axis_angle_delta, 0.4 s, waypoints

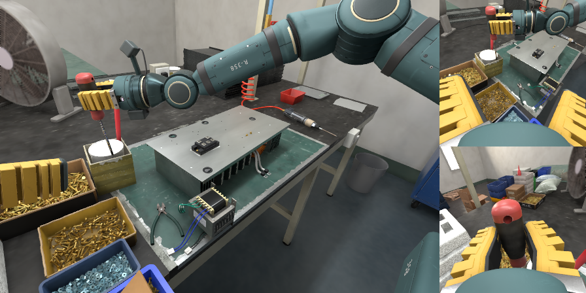R 781 142 286, 72 67 -16, 68 -73 2, 29. L 559 299 309, 59 -73 -34, -78 -63 -2, 87. Camera 271 278 467, 58 -62 -53, -69 -72 7

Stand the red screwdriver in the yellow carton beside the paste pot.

right position: 2.5 2.3 -0.7; rotation: 0.78 -0.45 -0.43 6.4; gripper: 0.5
left position: 0.0 0.0 0.0; rotation: -0.36 -0.06 -0.93 0.1; gripper: 8.7
